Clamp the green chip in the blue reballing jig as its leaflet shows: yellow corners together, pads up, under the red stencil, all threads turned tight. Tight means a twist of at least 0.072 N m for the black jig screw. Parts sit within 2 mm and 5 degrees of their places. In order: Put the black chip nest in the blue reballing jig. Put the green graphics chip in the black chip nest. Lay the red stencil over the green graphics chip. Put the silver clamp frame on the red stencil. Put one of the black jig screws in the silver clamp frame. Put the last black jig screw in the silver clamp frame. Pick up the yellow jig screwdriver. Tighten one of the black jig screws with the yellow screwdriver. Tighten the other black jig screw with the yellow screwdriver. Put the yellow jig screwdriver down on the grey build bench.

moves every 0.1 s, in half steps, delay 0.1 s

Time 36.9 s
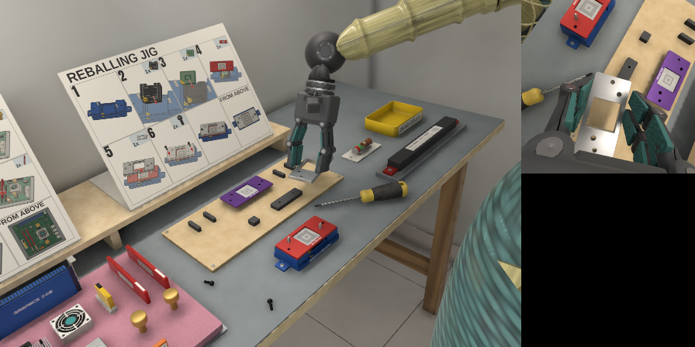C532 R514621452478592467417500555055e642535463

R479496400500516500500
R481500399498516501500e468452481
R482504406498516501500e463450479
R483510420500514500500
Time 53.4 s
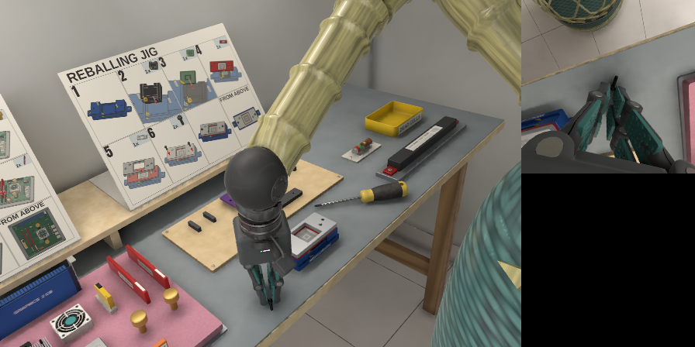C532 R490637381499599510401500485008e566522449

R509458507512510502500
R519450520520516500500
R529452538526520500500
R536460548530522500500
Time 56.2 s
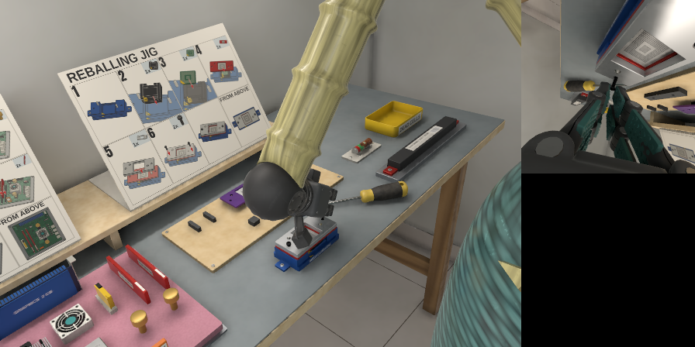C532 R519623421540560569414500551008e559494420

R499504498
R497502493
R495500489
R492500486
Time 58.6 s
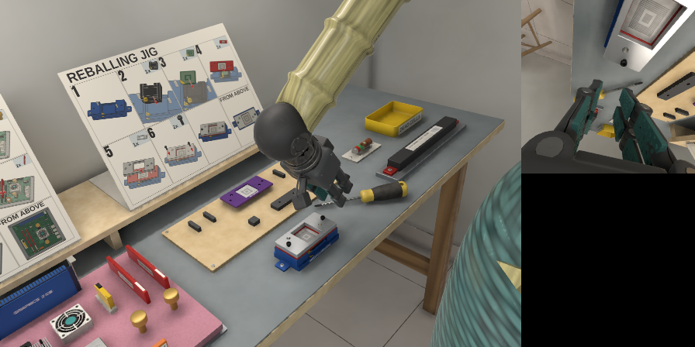C532 R525619424539581544425500567028e584494433

R529496522478520520500
R529498522479520522508
R529498522480522524500
R530500524482522525508
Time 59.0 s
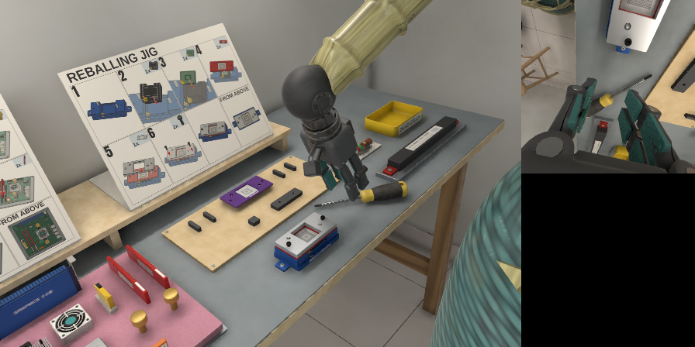C532 R531618429529593523437500578044e609500444

R529500522482520525500
R530500520482520525507
R531502522483522527500
R531504522486522528500
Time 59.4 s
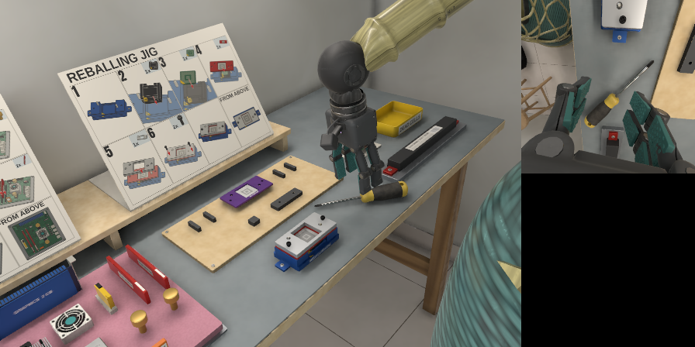C532 R538618434512599507451500587059e636510449

R531504522488520527500
R530506520488520527500
R528508521488522529500
R530510520489522531500
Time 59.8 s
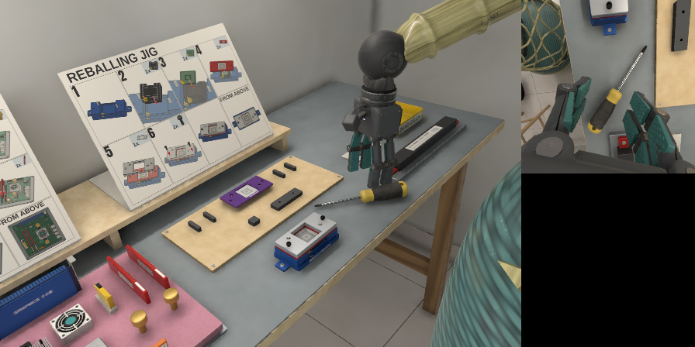C532 R545620439491600496465500594059e662525451

R530510520491520530500
R528514519493520529500
R521522515494522531500
R517524510495520528500
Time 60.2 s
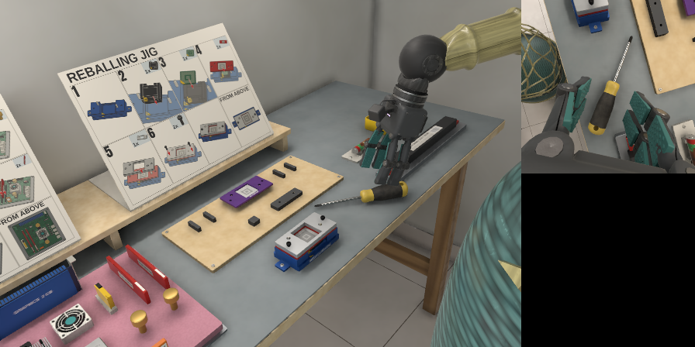C532 R551623443467594493481500598059e687547447

R510516504498512516500
hold
hold
hold
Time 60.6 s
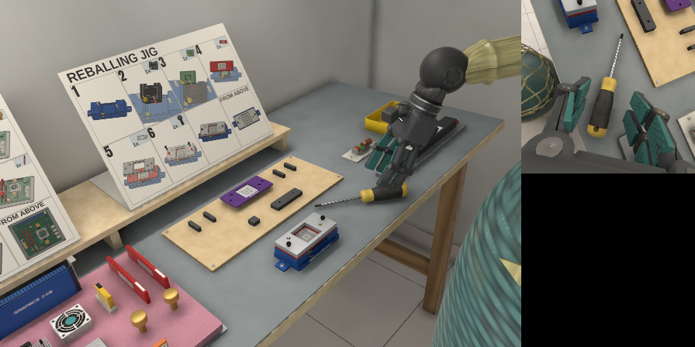C532 R553626445456590494488500599059e698562443

hold
hold
R500500500
R500500500
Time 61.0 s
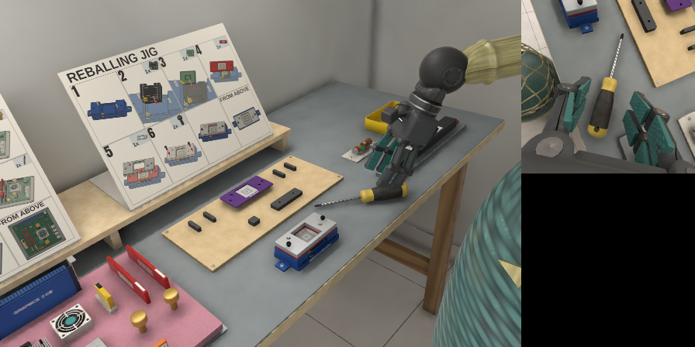C532 R553626444457590495488500599059e698562443

hold
hold
hold
R499520498501500502487
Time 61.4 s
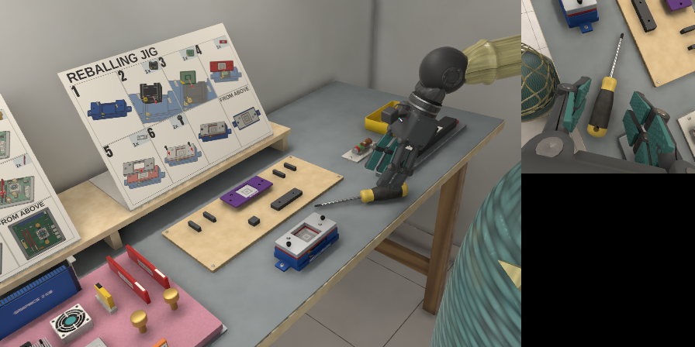C532 R554626445457590495488500599059e698562443

R501542497
R502548499
R500536500
R497522499
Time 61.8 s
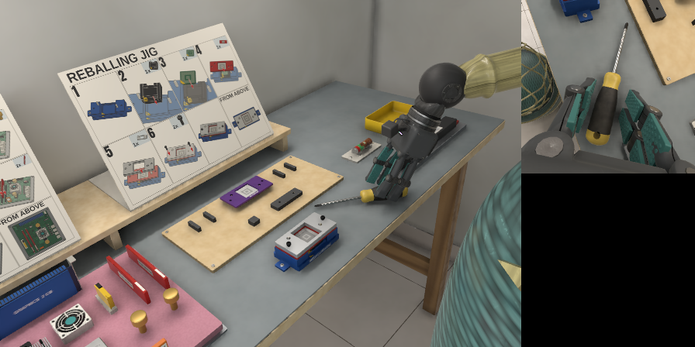C532 R554634445456590495488500599046e698564444

R499510498
hold
R500506500500500500492
hold
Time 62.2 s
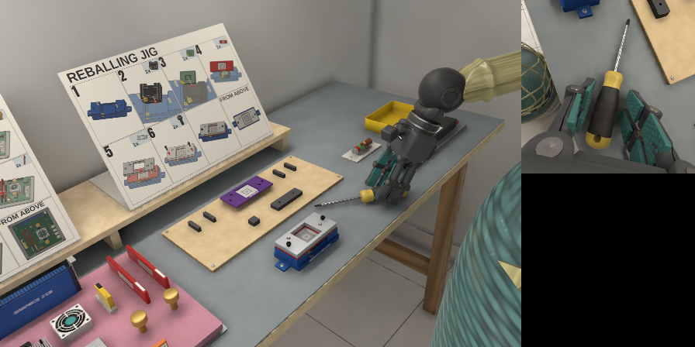C532 R554635444456590495488500599047e698564444

R499506498500500500492
hold
R498506501500500500490
R498506501500500500490
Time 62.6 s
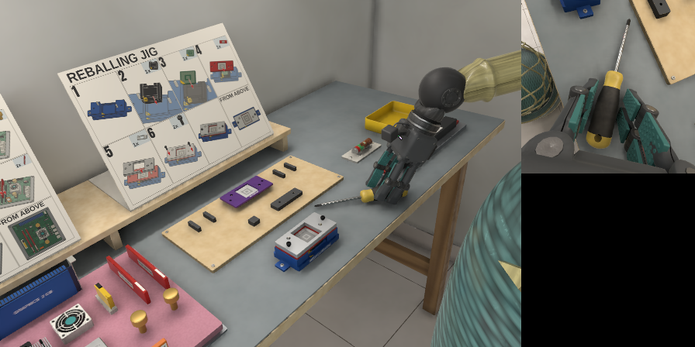C532 R554635444456590495488500599037e698564444

R498508501500500500490
R498508501500500500490
R498508501500500500490
hold
R496498502
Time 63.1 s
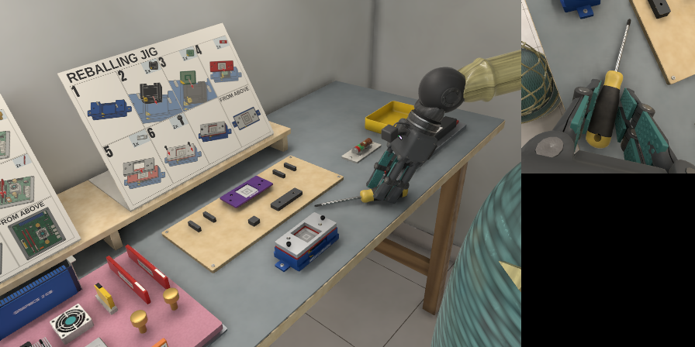C532 R554635444456590495488500599032e698564444

R497484503501496497500
R497464503501490493500
R499450498503484486500
R499448494504480479500
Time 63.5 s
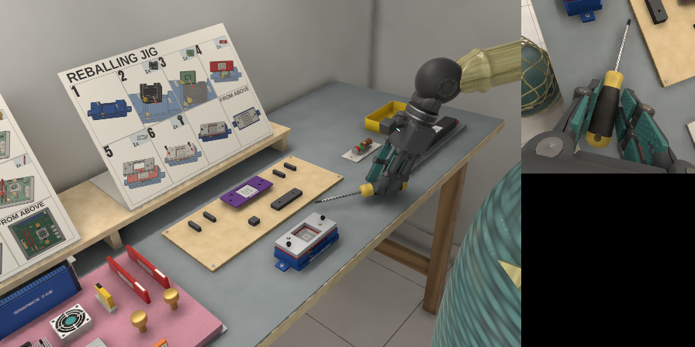C532 R554630445460592493483500599032e696561445

R499454487506476478500
R499462483506476478500
R497468482508476477500e444432511
R493472479508476479500
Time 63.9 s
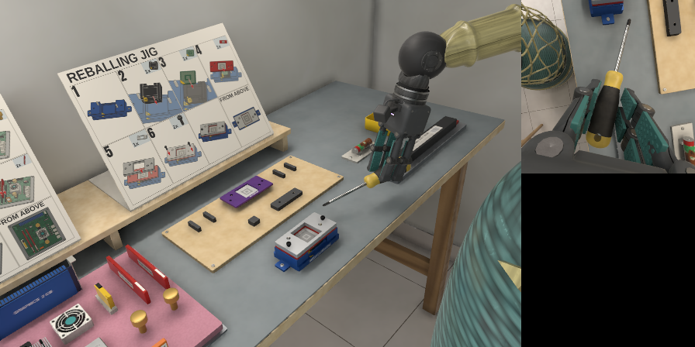C532 R554621442478597492466500594032e687545447

R492478477508476479500
R491486478511476480500
R485496480511476480500
R482502484509482485500
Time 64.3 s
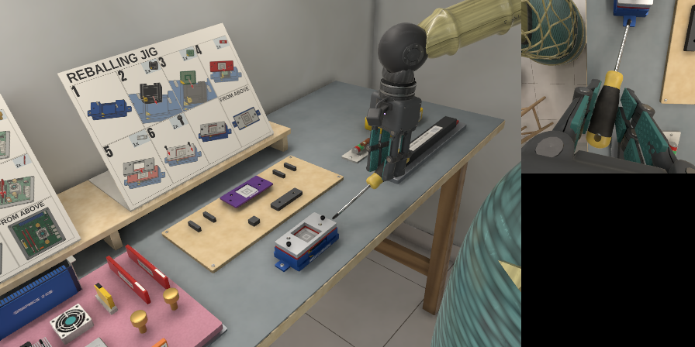C532 R552617437495600497449500586032e673531448

R478502483504492494500
R477490482
R472464479
R459446470
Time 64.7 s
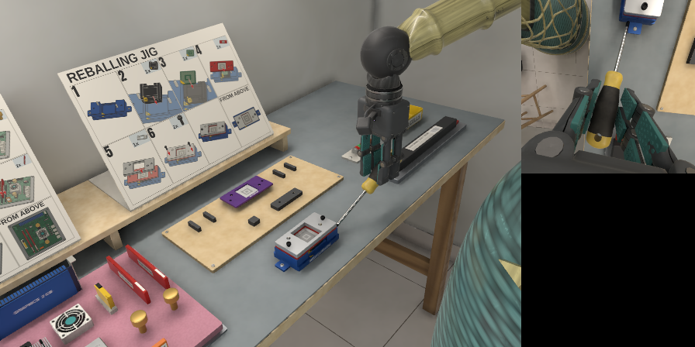C532 R548615434501600501444500583033e661522449

R449442463
R445446463
R442452462
R442462460
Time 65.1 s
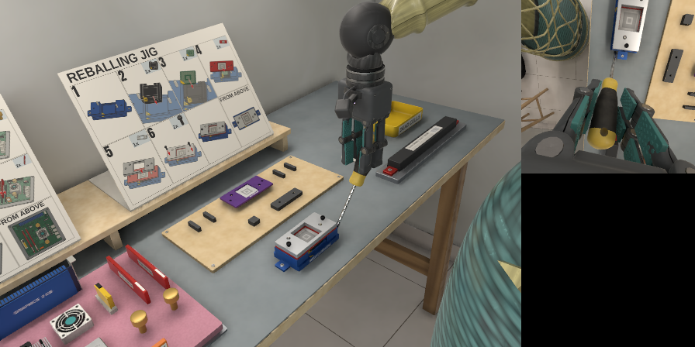C532 R536603427500600500444500583032e651512446

R444472461
R451482467
R460488472
R475484482
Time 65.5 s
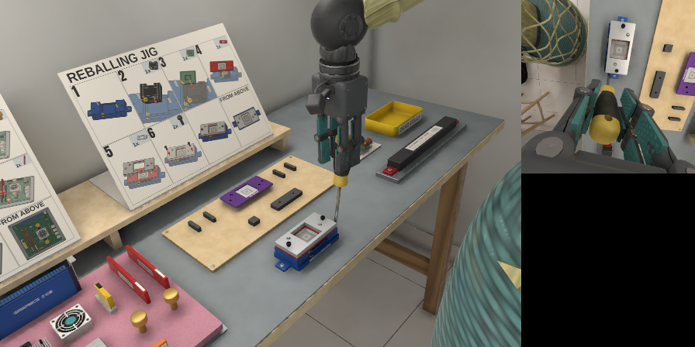C532 R525598419501600500444500583032e638504444

R494474496
R505462502
R503454503
R490460502
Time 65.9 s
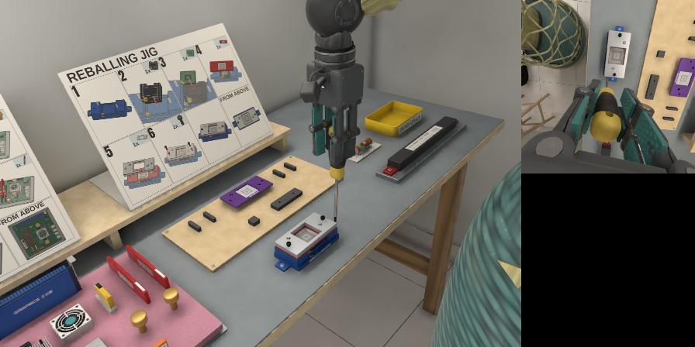C532 R523591418499600500444500583031e637502442

R473478503
R461492506
R459500506
R469502504
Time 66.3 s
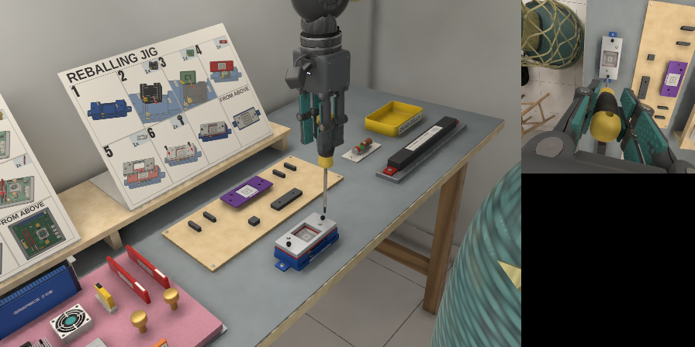C532 R517587419500600500444500583031e633500441

R485502500
hold
hold
R500498500
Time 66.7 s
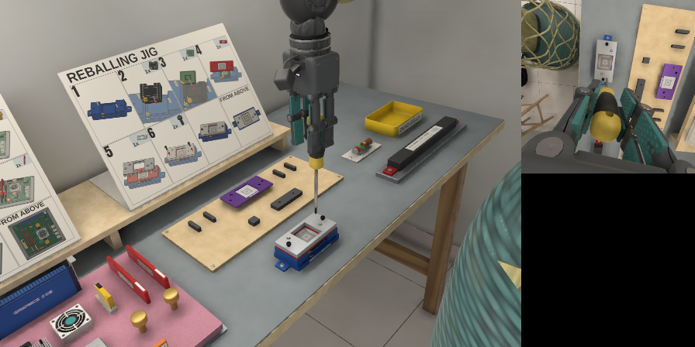C532 R514587419499600500444500583031e629499442

hold
hold
R499498498
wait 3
R511504495500484500500
R522510491500474500500
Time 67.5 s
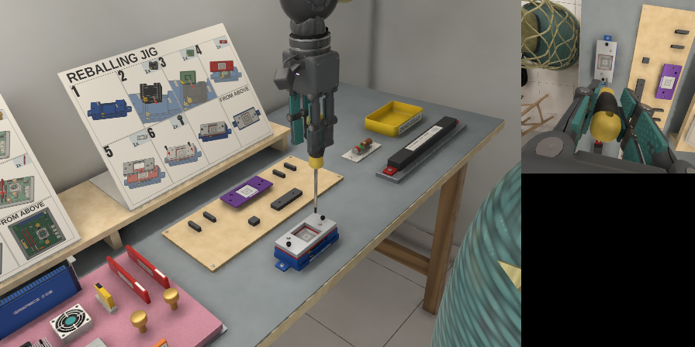C532 R514587419499600500444500583031e629499442

R517512495500494500500
R504512498499526498500
R498506501499556498500
R498506501500576500500
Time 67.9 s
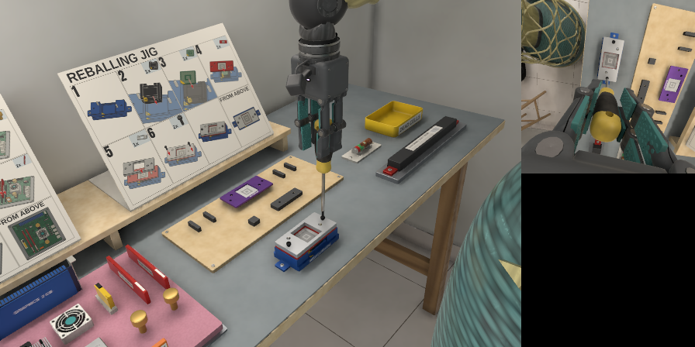C532 R517589418500600500443500582031e631500442

R501506502500584500500
R502506504499588498500
R502506504499588498500e497480477
R503506501499586498500e499498498
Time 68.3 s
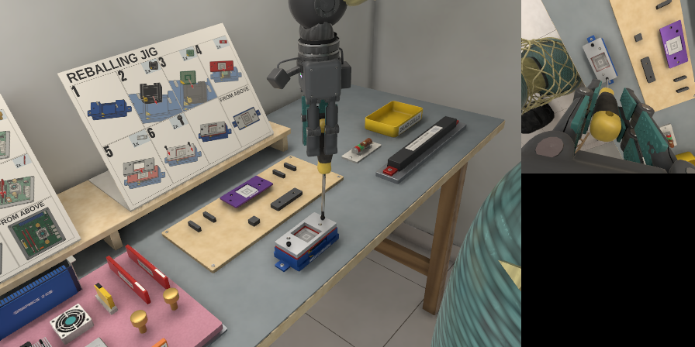C532 R517589419499600499501501600031e630492433

R503506503499588498500e501498497
R503506501499588498500e501502502
R504506498499586498500e500500500
R504504498499586498500e500496496
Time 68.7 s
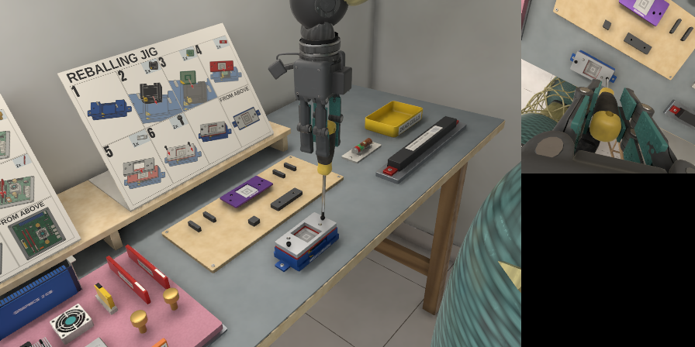C532 R518589419499600500563501578031e631491433

R504504498499588498500e500502504
R502504499499586498500e498500501
R502504499497586499500e501502502
R501504497499588498500e502510510
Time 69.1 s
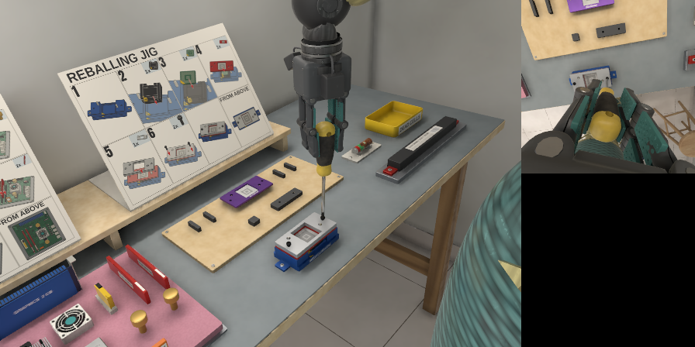C532 R518589419499600500597501522031e631491432

R501504497499588498500e501504506
R501504497497586499500e499498498
R501504497497586499500
R500504496499586498500e488462457
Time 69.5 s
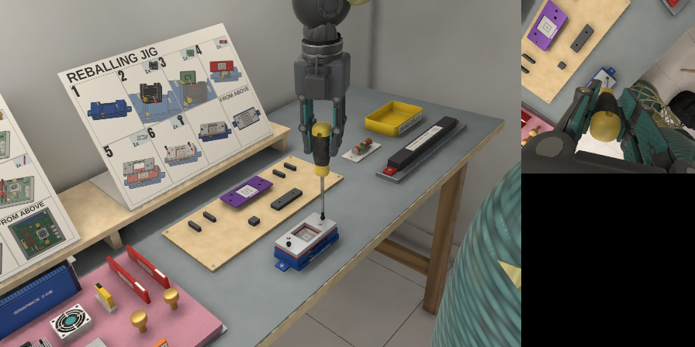C532 R519589419500600500590500457031e632491432

R498504496499586498500
R499504498499586498500
R499504498499584498500
R501504497501578497500e464442411
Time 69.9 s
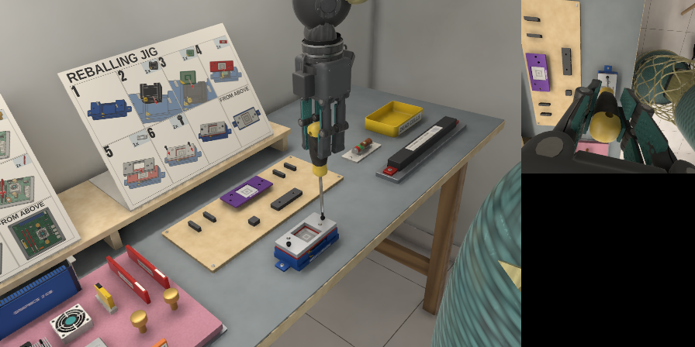C532 R519589418499600499545500411031e629482421

R501504497501552497500e467452423
R499504498503520497500
R500504500501504497500
hold
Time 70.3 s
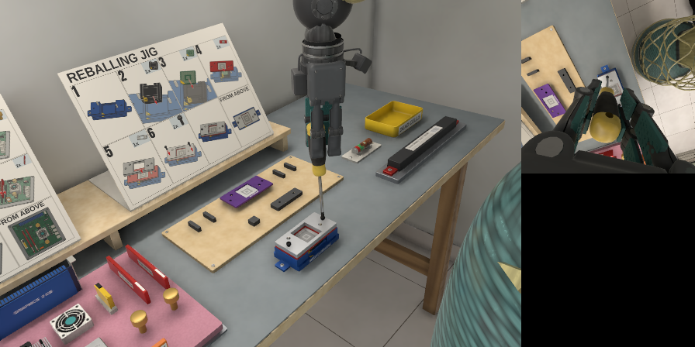C532 R519589418499600500508500400031e624473408

hold
R500498500501498497500
R500492500501492497500
R500490500500458500500
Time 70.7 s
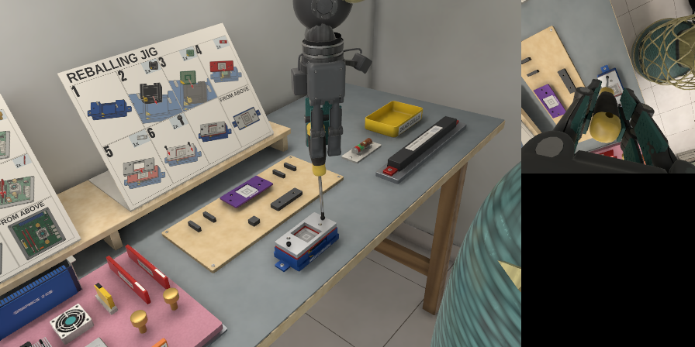C532 R519589418499600500507500400031e624474408

R502494499500416500500
R501500502500396500500
R499500503501392502500
R497498499501392502500
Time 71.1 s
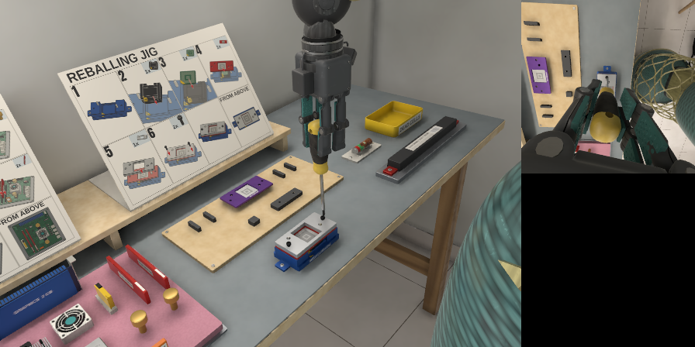C532 R519588418500600500558500419031e629481420

R499498498500394500500
R500500500500394500500
R500500500498392501500e513564566
R500500500499392503500
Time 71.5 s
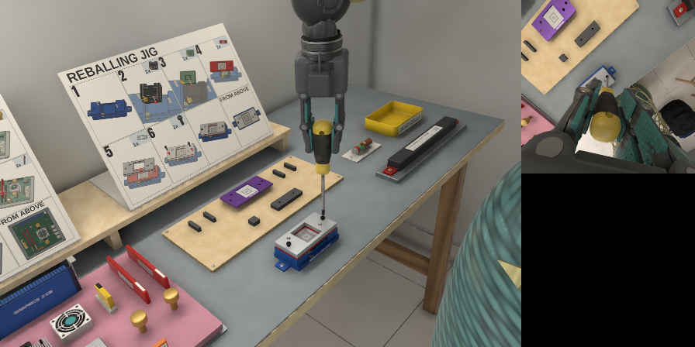C532 R519588418500600500599500488031e632494436

R500500500501394502500
R499500498500394500500
R499500498500392500500
R500502500500392500500e498554542
